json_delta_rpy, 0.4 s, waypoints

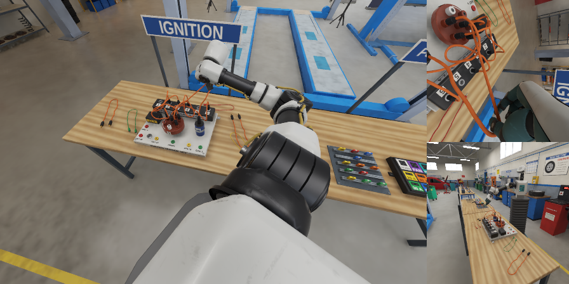R 465 -571 314, 3 -63 -78, 93 30 -21, 0, tips 18 43 121, 15 65 125, 7 44 74, -10 40 66, -21 39 60. Base. Head -52 55. Camera 48 -61 736, 34 -45 -82, -79 -61 1

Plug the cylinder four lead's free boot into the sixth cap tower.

{"arm": {"position": {"x": -4.6, "y": 1.5, "z": 2.6}, "rotation": {"roll": -0.8, "pitch": 0.1, "yaw": 0.1}, "grip": 0.35, "thumb": {"thumb_x": -27.1, "thumb_y": -37.0, "thumb_z": -1.0}, "index": {"index_x": -0.1, "index_y": -0.3, "index_z": 0.0}, "middle": {"middle_x": 0.0, "middle_y": -0.4, "middle_z": -0.1}, "little": {"little_x": 0.4, "little_y": 0.0, "little_z": -0.6}}}
